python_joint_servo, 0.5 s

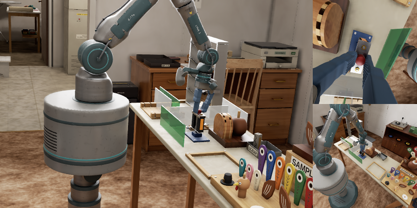R joints 20 35 113 0 38 -90, 473 -163 131, -11 4 -99, -93 35 11, 20. Torso joints 204. Base. Camera -861 -1468 658, 62 74 -26, 78 -63 7
arm.servo_j([0.352, 0.616, 1.976, 0.000, 0.660, -1.565])
arm.gripper.move(0.020)
torso.move(0.204)
base.move(0.000, 0.000, 0.000)

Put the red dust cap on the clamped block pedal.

arm.servo_j([0.350, 0.609, 1.978, -0.006, 0.661, -1.558])
arm.gripper.move(0.060)
